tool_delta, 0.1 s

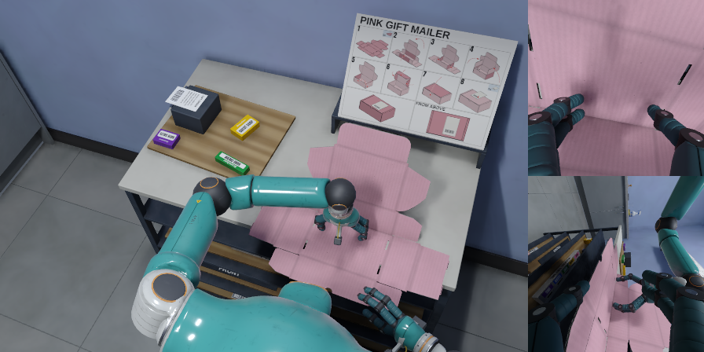R 151 1224 516, -70 15 70, -10 -99 11, 73, tips 0 -46 145, 12 44 147, -12 44 147. L 110 1247 739, 7 98 17, -97 2 24, 88, tips 0 53 146, 12 -52 147, -12 -52 147. Base. Camera 2129, -6 80 60, 100 8 0

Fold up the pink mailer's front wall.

R505477513500494501501t500500500i500500500m500500500 L503497512501500506501t500500500i500501500m500499500 B500500500
